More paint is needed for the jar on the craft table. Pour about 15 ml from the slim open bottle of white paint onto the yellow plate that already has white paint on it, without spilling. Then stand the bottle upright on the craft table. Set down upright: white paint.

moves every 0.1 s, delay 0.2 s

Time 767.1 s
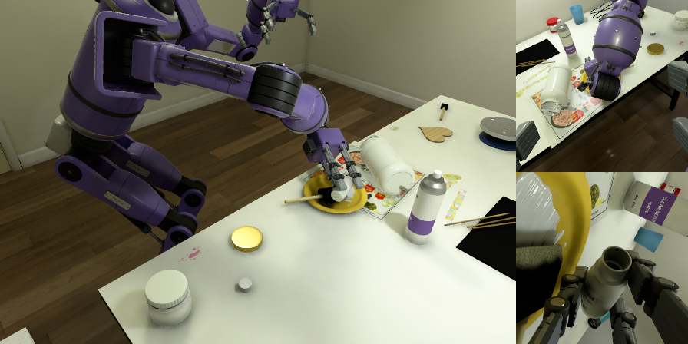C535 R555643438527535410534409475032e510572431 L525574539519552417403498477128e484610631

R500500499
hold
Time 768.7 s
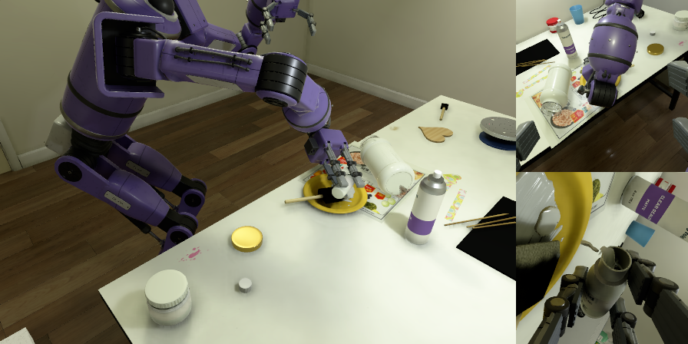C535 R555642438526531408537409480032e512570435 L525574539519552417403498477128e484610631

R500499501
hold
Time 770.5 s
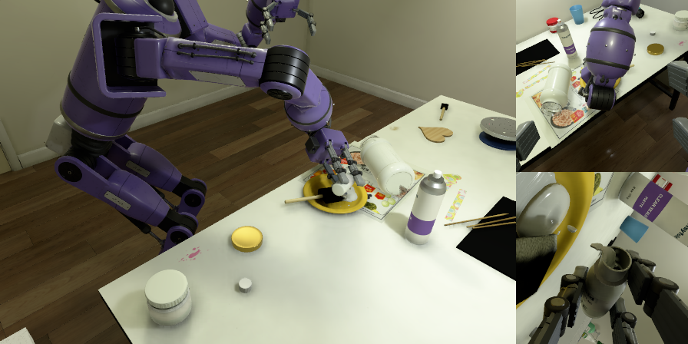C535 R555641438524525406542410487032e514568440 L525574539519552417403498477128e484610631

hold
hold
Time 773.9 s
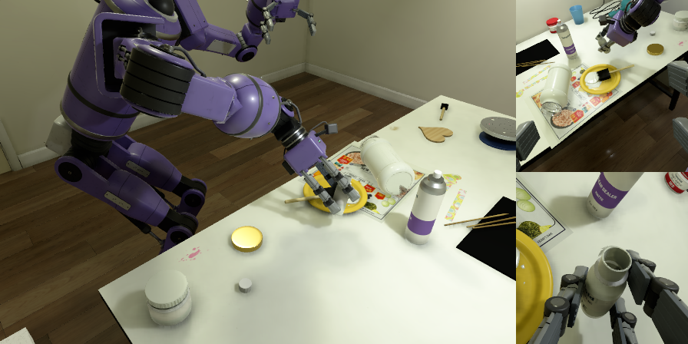C535 R548636416565567464475475407032e456552386 L525574539519552416403498477128e484610631

R492506474512504489500
R494512478509503491500
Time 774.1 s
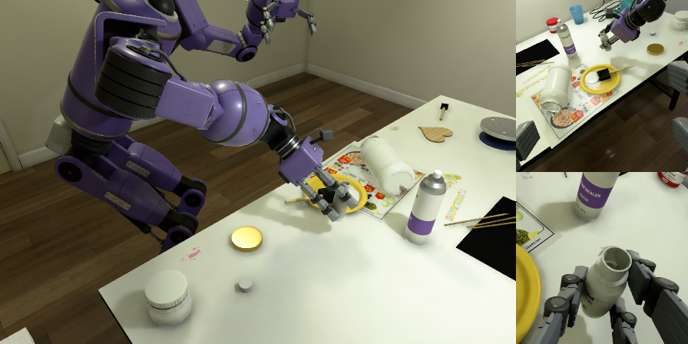C535 R546636411570564469470487405032e448552384 L525574539519552416403498477128e484610631

R495518484506502494500
R497519491
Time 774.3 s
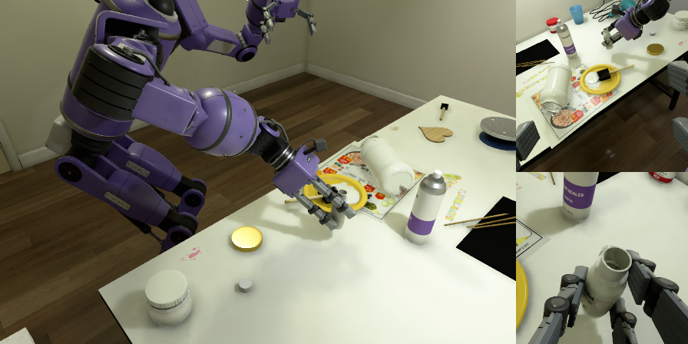C535 R544639405574561472467496406032e443552383 L525574539519552417403498477128e484610631

R498516495
R499511498500500500500
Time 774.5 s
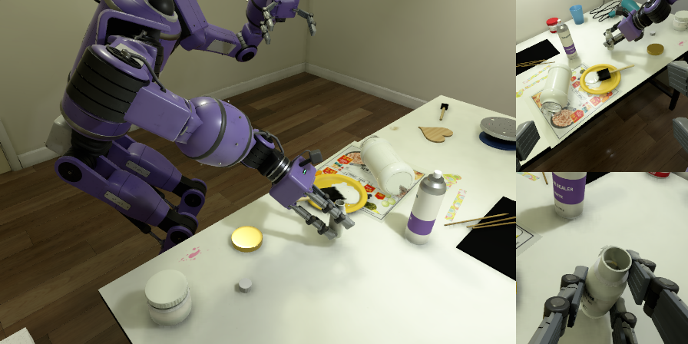C535 R544643403575560473466500406032e444552383 L525574539519552417403498477128e484610631

R499507498
R500504499
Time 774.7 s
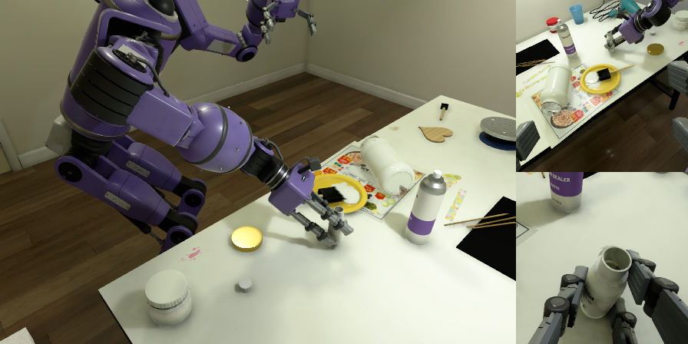C535 R543646403575560473466500406032e445553383 L525574539519552417403498477128e484610631

R500502500
R500501500
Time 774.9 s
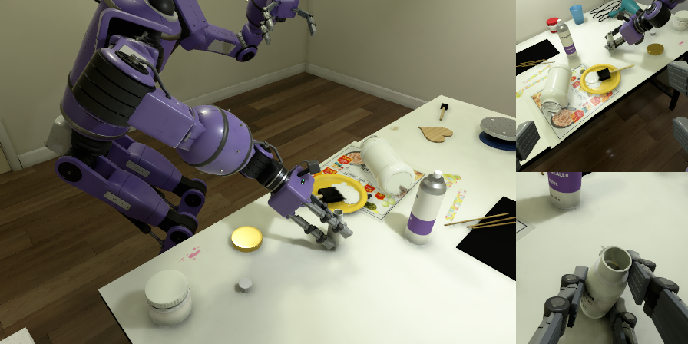C535 R543647402575560473466500406032e445554383 L525574539519552417403498477128e484610632

hold
hold
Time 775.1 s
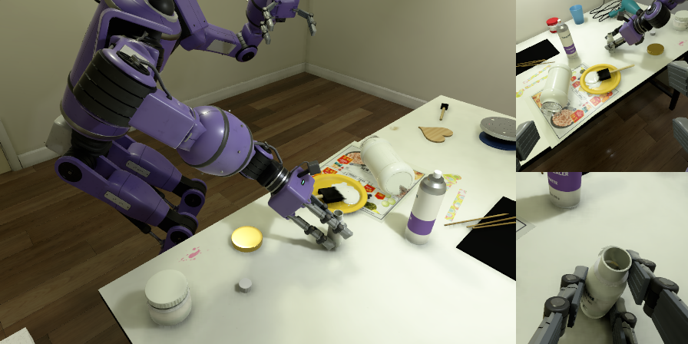C535 R543647402575560473466500406032e445554383 L525574539519552417403498477128e484610631

hold
hold
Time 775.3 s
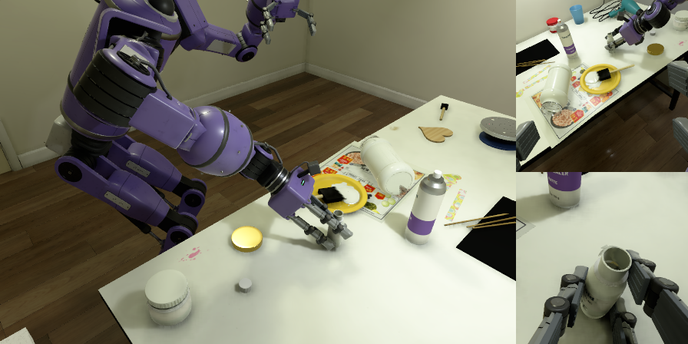C535 R543647402575560473466500406032e445554383 L525574539519552417403498477128e484610631

hold
hold
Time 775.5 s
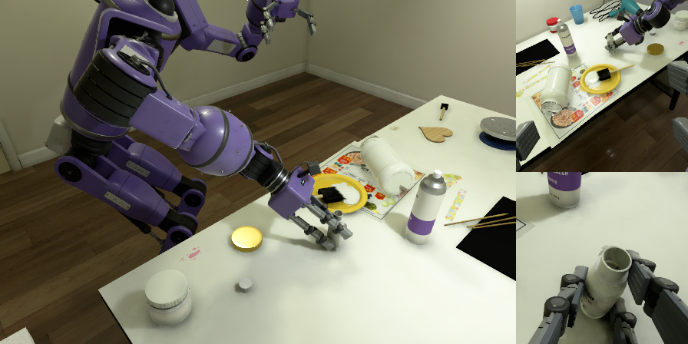C535 R543647402575560473466500406032e445554383 L525574539519552417403498477128e484610631

hold
hold
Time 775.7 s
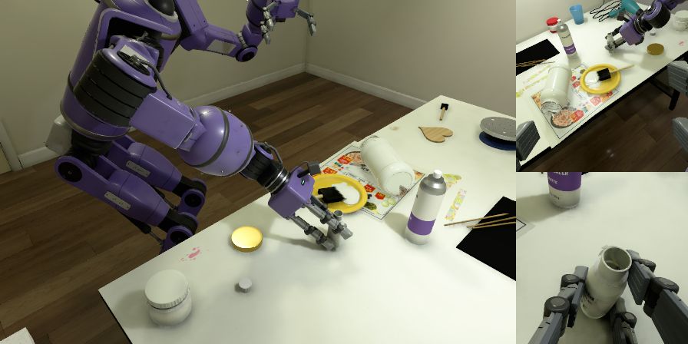C535 R543647402575560473466500406032e445554383 L525574539519552417403498477128e484610631

hold
R500500500500500500528
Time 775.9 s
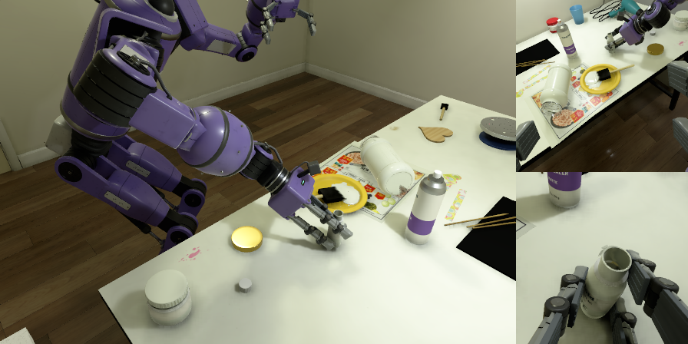C535 R543647402575560473466500406032e445554383 L525574539519552417403498477128e484610631

hold
hold
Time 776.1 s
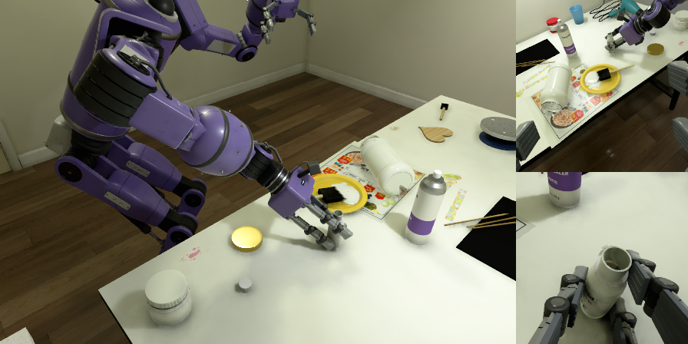C535 R543647402575560473466500406032e445554383 L525574539519552417403498477128e484610631

hold
hold
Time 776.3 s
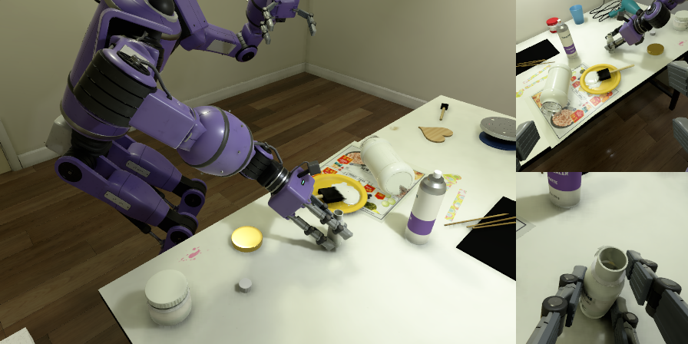C535 R543647402575560473466500406049e445554383 L525574539519552417403498477128e484610631

hold
hold
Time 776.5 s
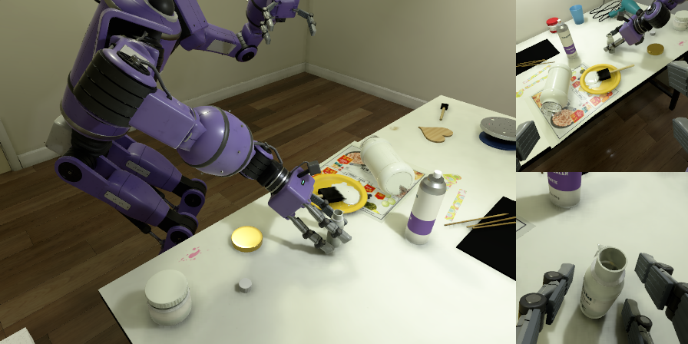C535 R543647402575560473466500406060e445554383 L525574539519552417403498477128e484610631

hold
R493488502
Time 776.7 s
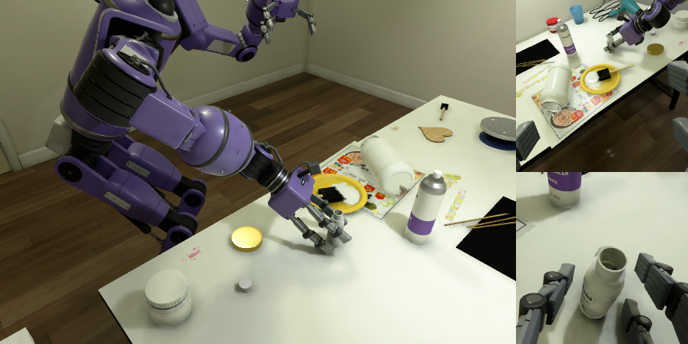C535 R543647402575560473466500406060e445554383 L525574539519552417403498477128e484610631

R485475505
R479463507
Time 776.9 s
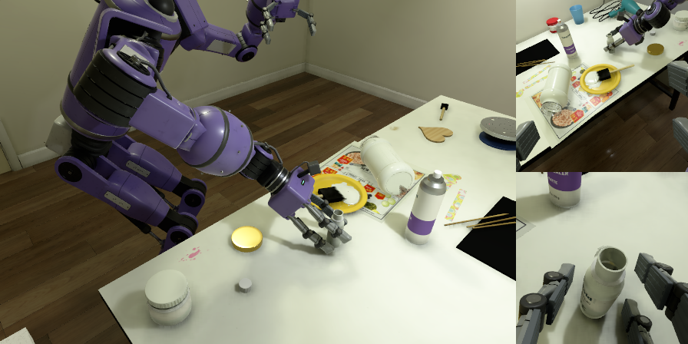C535 R542645403575560473466500406060e444553383 L526574539519552417403498477128e484610631

R476457508
R475454509e452488501
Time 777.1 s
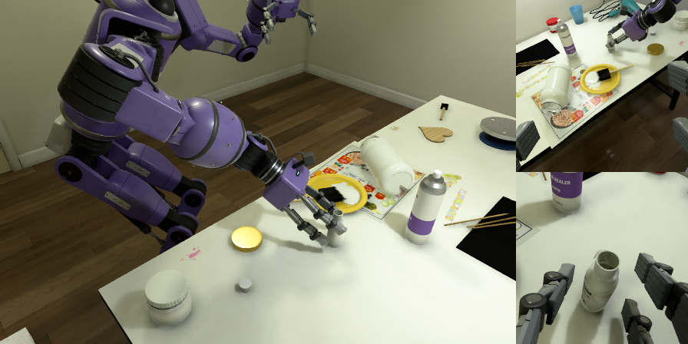C535 R538637404575560473466500406060e436550382 L525574539519552417403498477128e484610631

R476456509
R484470506
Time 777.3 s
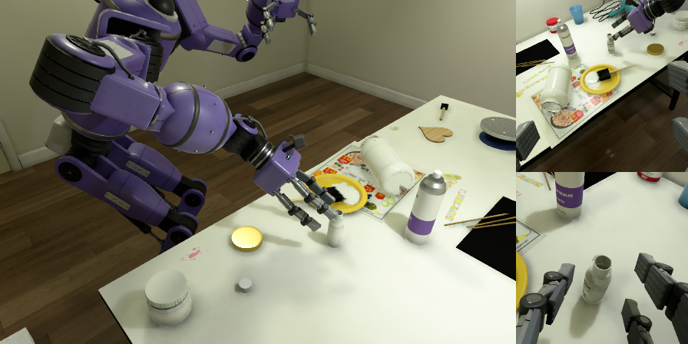C535 R532627406575560473466500406060e426547383 L525574539519552416403498477128e484610631

R492485502
R497492501
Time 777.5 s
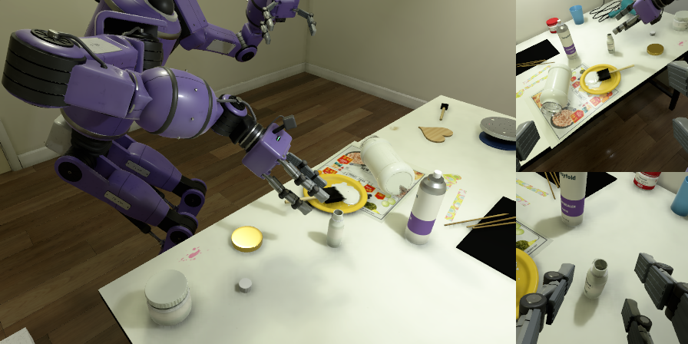C535 R528620408575560473466500406060e418545384 L525574539519552416403498477128e484610631

R497493501
R496491500e489504501
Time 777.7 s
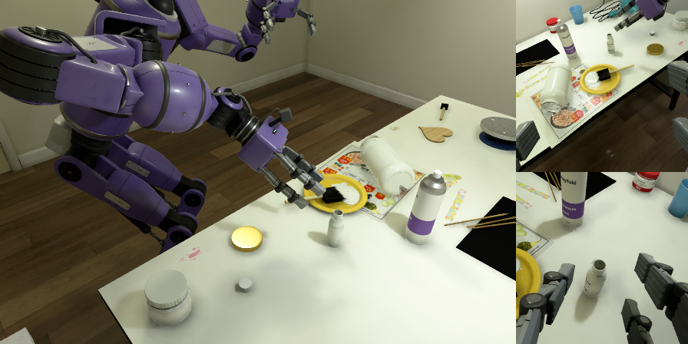C535 R527618408575560473466500406060e416545384 L525574539519552417403498477128e484610631

R496490499e484517499
R496492501e483528497
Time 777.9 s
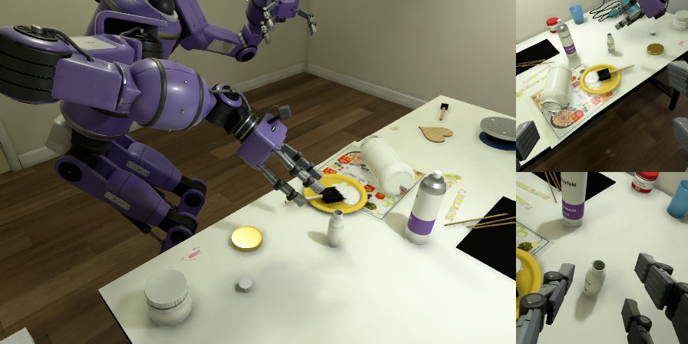C535 R526616408575560473466500406060e414546384 L525574539519552417403498477128e484610631

R498496503e490522497
hold
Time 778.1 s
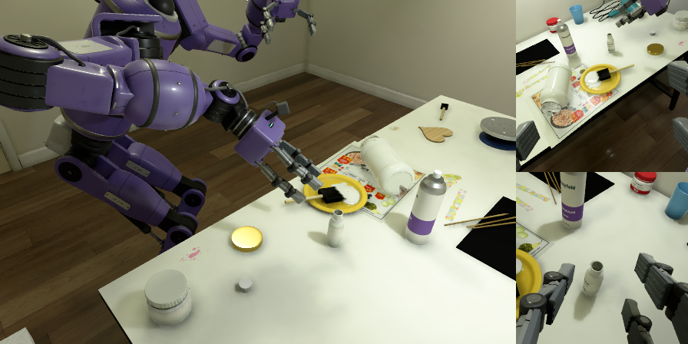C535 R525614408575560473466500406060e410552383 L525574539519552417403498477128e484610632

hold
hold
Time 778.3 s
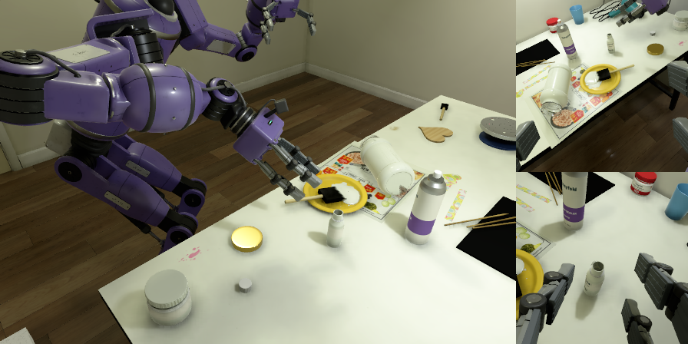C535 R525614409575560473467500406060e410554383 L525574539519552417403498477128e484610631

hold
hold
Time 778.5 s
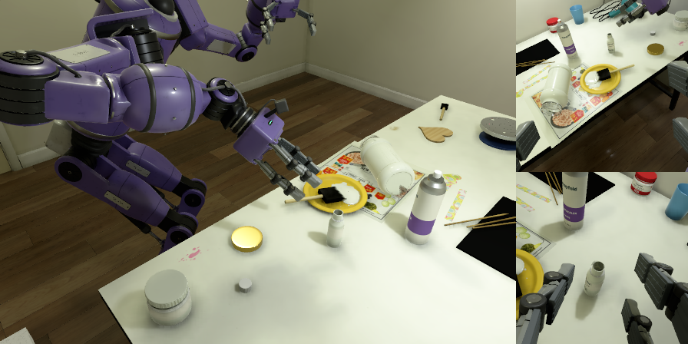C535 R525614409575560473467500406060e410554383 L525574539519552417403498477128e484610631

hold
hold
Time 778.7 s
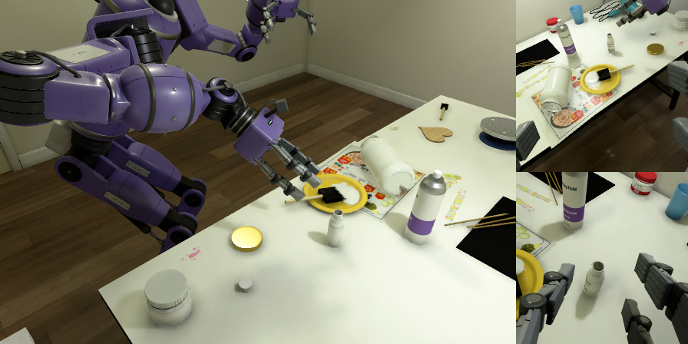C535 R525614409575560473467500406060e410554383 L525574539519552417403498477128e484610631

hold
hold
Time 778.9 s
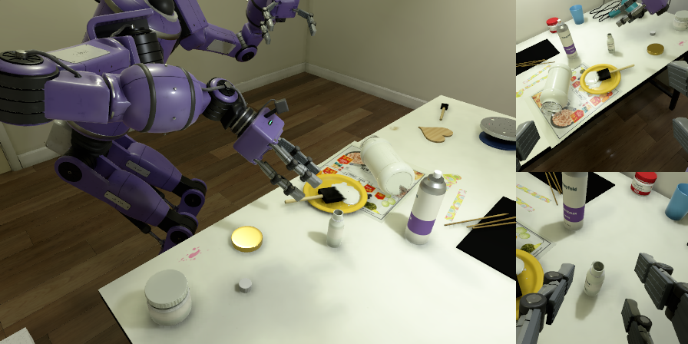C535 R525614409575560473467500406060e410554383 L525574539519552417403498477128e484610631

hold
hold
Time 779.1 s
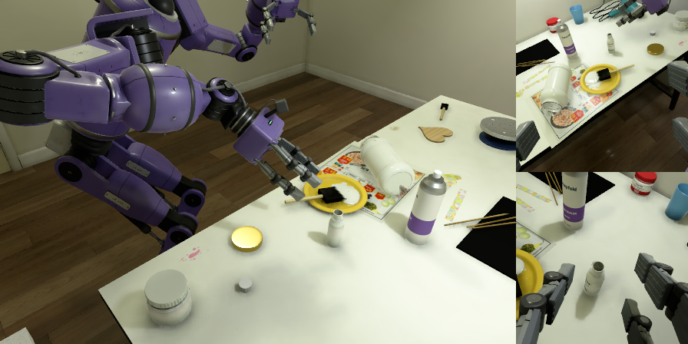C535 R525614409575560473467500406060e410554383 L525574539519552417403498477128e484610631

hold
hold
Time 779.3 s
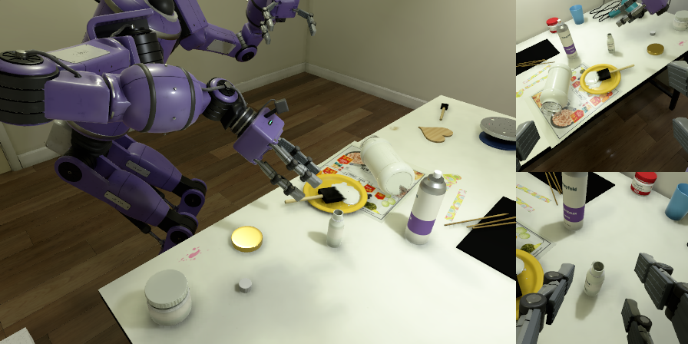C535 R525614409575560473467500406060e410554383 L525574539519552417403498477128e484610631

hold
hold
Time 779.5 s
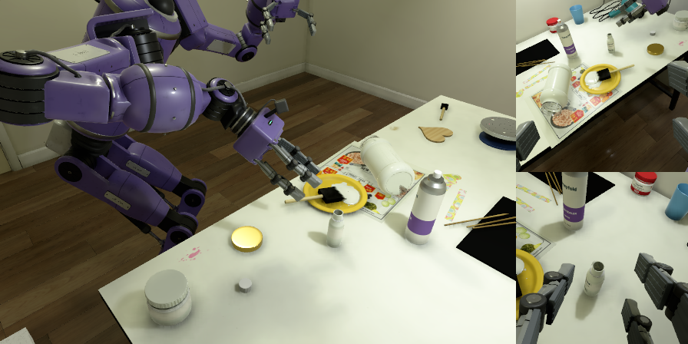C535 R525614409575560473467500406060e410554383 L525574539519552417403498477128e484610631

hold
hold
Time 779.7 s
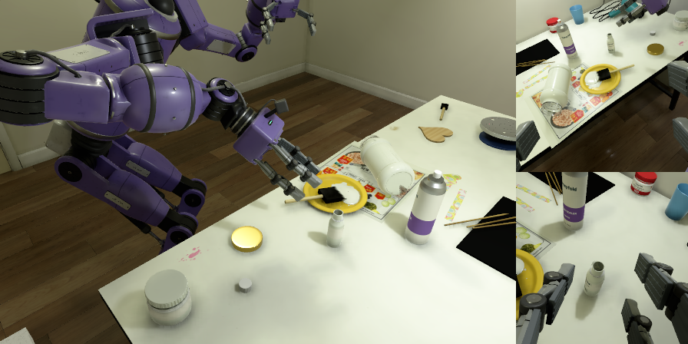C535 R525614409575560473467500406060e410554383 L525574539519552417403498477128e484610631

done
